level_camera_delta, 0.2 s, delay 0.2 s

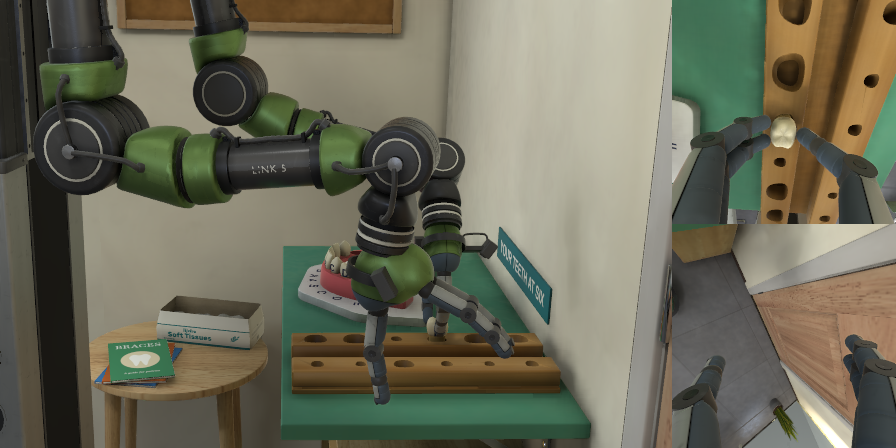R 121 412 923, 49 87 -11, 85 -50 -18, 126, tips 0 -75 146, 12 74 147, -12 74 147. L 168 516 1330, 0 100 1, 5 1 -100, 28, tips 0 23 145, 12 -23 146, -12 -22 146. Base. Camera 581, 1 27 96, 100 -2 0

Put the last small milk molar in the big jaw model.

R500500500i500500500m500500500 L500505500500500500481t500496500i500504500m500503500 B500500500
